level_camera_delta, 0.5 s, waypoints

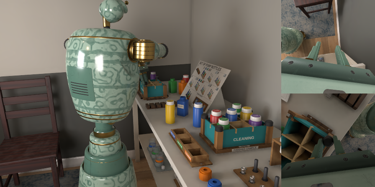R 18 396 1712, 24 96 -17, -57 0 -82, 30. L -311 330 1916, -29 95 5, 17 0 99, 44. Base. Camera 1325, -1 27 96, 100 4 0

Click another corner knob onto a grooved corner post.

R500509500501500501470 L500501500500500500500 B500500500
